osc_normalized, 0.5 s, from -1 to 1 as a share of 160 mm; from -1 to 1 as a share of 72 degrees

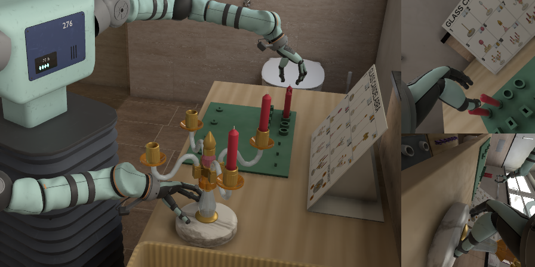R 469 36 37, 80 14 -59, -12 99 8, 79, tips 3 -6 103, 13 87 105, 3 84 106. L 425 667 159, 1 -1 -100, -94 -33 0, 34, tips 13 -16 105, 20 -62 106, 6 -63 105. Base. Camera 1036 -834 818, -47 74 -48, 84 55 2

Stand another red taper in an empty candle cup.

[0.000, 0.000, 0.000, 0.000, 0.000, 0.000, -0.85, 0.000, 0.000, 0.000, 0.000, 0.000, 0.000, 0.000, 0.000, 0.000, -0.001, 0.001, -0.043, 0.000, 0.000, 0.000, 0.14, 0.000, 0.000, 0.000, 0.000, 0.000, 0.000, 0.000, 0.000, 0.000, 0.000, 0.000, 0.000]
